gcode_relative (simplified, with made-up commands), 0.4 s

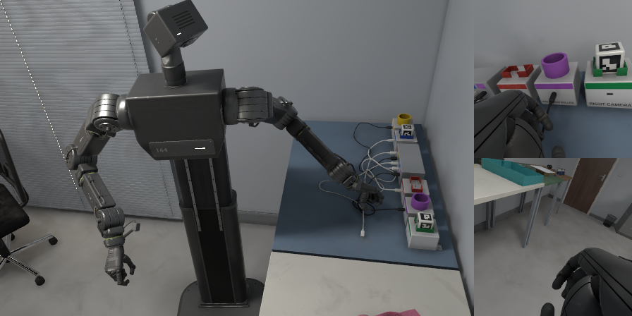R 314 -196 106, 6 34 -94, 98 -17 0, 10, tips 14 23 91, 14 56 92, 5 37 62, -8 34 55, -18 33 50. L -8 625 72, 39 19 -90, 45 -89 0, 12, tips 14 -22 91, 14 -57 91, 5 -36 62, -8 -34 56, -18 -33 50. Base. Camera 1147 277 1152, -81 -9 -58, -5 99 -9

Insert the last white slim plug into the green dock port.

T2 G91 G1 X11.0 Y-19.4 Z-4.9 A0.2 B0.1 C-16.2 S12.1
